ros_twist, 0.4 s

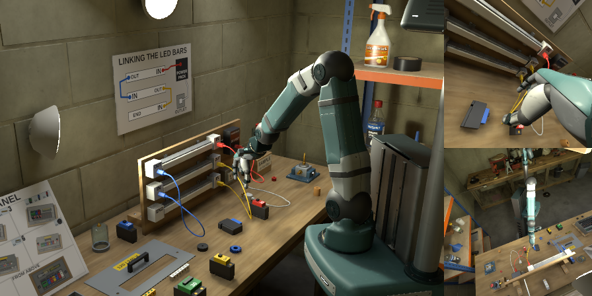R 240 -446 171, 8 0 -100, 25 -97 2, 41, tips 15 9 125, 15 85 125, 6 43 74. Base. Camera 581 1018 822, -17 -93 -33, -98 18 0

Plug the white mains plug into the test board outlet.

twist: {linear: {x: 0.038, y: 0.029, z: -0.187}, angular: {x: -0.15, y: 0.41, z: 0.71}}
gripper: {position: 0.041}
thumb: {thumb_x: 0.000, thumb_y: 0.000, thumb_z: 0.000}
index: {index_x: 0.000, index_y: 0.000, index_z: 0.000}
middle: {middle_x: 0.000, middle_y: 0.000, middle_z: 0.000}
cmd_vel: {linear: {x: 0.000, y: 0.000}, angular: {z: 0.000}}
